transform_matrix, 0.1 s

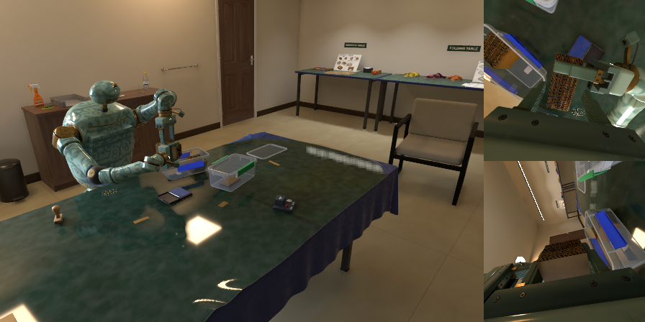R 640 43 214, -17 99 -2, 0 -2 -100, 64. L 604 22 272, 0 -1 -100, 18 -98 1, 70. Base. Camera 1783 -1126 800, -50 78 -38, 84 54 -1
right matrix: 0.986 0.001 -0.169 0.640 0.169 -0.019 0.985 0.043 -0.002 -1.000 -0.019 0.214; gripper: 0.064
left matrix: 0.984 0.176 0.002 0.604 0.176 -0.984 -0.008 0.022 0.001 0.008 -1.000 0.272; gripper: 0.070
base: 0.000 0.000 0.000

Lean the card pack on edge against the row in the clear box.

right matrix: 0.985 0.000 -0.170 0.640 0.170 -0.019 0.985 0.043 -0.003 -1.000 -0.019 0.214; gripper: 0.054
left matrix: 0.984 0.180 0.006 0.605 0.180 -0.984 -0.010 0.023 0.004 0.011 -1.000 0.253
